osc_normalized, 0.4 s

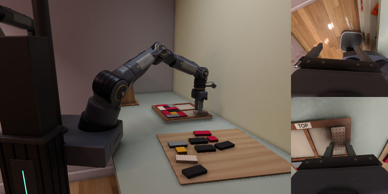R 494 -608 55, 0 0 -100, -93 -37 0, 38. L 341 286 314, 0 0 -100, 0 -100 0, 110. Base. Camera -722 -454 436, 96 13 -25, 14 -99 -1

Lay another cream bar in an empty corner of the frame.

[-0.001, 0.001, -0.055, 0.000, 0.000, 0.000, 0.41, 0.000, 0.000, 0.000, 0.000, 0.000, 0.000, -1.00, 0.000, 0.000, 0.000]
